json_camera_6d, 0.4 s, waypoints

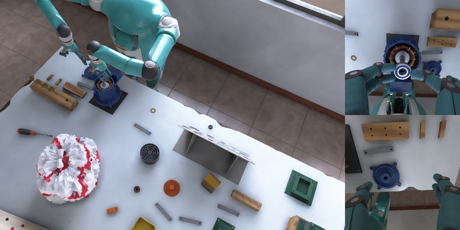R -605 -353 1714, -4 45 89, -88 -43 18, 126, tips 0 -74 145, 12 73 147, -12 73 147. L -399 -216 1552, -6 47 88, -88 -44 18, 26, tips 0 23 129, 12 -20 130, -12 -20 130. Base. Camera 1529, 4 -46 -89
{"right": {"position": [-0.605, -0.353, 1.714], "rotation": [-0.470, 0.780, -0.414, -0.882, -0.435, 0.182], "gripper": 0.126, "thumb": [0.000, -0.074, 0.145], "index": [0.012, 0.073, 0.147], "middle": [-0.012, 0.073, 0.147]}, "left": {"position": [-0.399, -0.216, 1.552], "rotation": [-0.473, 0.762, -0.443, -0.879, -0.442, 0.178], "gripper": 0.026, "thumb": [0.000, 0.023, 0.129], "index": [0.012, -0.020, 0.130], "middle": [-0.012, -0.020, 0.130]}, "base": [0.000, 0.000, 0.000]}

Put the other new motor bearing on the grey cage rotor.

{"right": {"position": [-0.605, -0.353, 1.714], "rotation": [-0.470, 0.780, -0.414, -0.882, -0.435, 0.182], "gripper": 0.126, "thumb": [0.000, -0.074, 0.145], "index": [0.012, 0.073, 0.147], "middle": [-0.012, 0.073, 0.147]}, "left": {"position": [-0.400, -0.211, 1.561], "rotation": [-0.469, 0.764, -0.444, -0.879, -0.453, 0.148], "gripper": 0.012, "thumb": [0.000, 0.019, 0.128], "index": [0.012, -0.016, 0.128], "middle": [-0.012, -0.015, 0.128]}, "base": [0.000, 0.000, 0.000]}
